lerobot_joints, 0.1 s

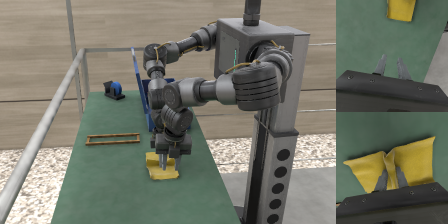R joints 82 -18 -116 75 -65 -2 9, 425 92 14, 0 0 -100, 9 100 0, 25. L joints 107 60 -121 121 -61 3 53, 437 346 162, 5 -21 -98, -99 10 -7, 30. Torso joints 779. Base. Camera 615 1271 786, -16 -90 -41, -98 18 0
{"right_j1.pos": 81.6, "right_j2.pos": -17.5, "right_j3.pos": -116.4, "right_j4.pos": 75.4, "right_j5.pos": -64.9, "right_j6.pos": -1.9, "right_j7.pos": 9.3, "right_grip.pos": 23, "left_j1.pos": 107.4, "left_j2.pos": 60.2, "left_j3.pos": -120.7, "left_j4.pos": 120.9, "left_j5.pos": -60.5, "left_j6.pos": 3.2, "left_j7.pos": 52.6, "left_grip.pos": 27, "t1.pos": 778.5, "forward.pos": 0.0, "left.pos": 0.0, "turn_left.pos": 0.0}

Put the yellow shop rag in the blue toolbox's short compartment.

{"right_j1.pos": 81.4, "right_j2.pos": -17.5, "right_j3.pos": -116.6, "right_j4.pos": 75.1, "right_j5.pos": -64.7, "right_j6.pos": -1.8, "right_j7.pos": 9.0, "right_grip.pos": 20, "left_j1.pos": 107.4, "left_j2.pos": 60.1, "left_j3.pos": -120.7, "left_j4.pos": 120.8, "left_j5.pos": -60.5, "left_j6.pos": 3.3, "left_j7.pos": 52.5, "left_grip.pos": 27, "t1.pos": 778.3, "forward.pos": 0.1, "left.pos": 0.0, "turn_left.pos": 0.0}
